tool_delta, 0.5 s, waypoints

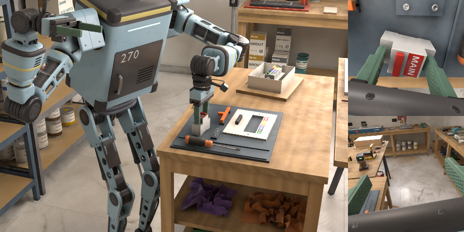R -249 345 1313, 94 7 -33, -32 -15 -93, 110. L 99 761 1602, 0 100 -1, -50 -1 -86, 57. Base. Camera 1678, 0 43 90, 100 1 0

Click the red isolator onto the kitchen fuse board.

R500500500 L500500495500500501477 B500500500
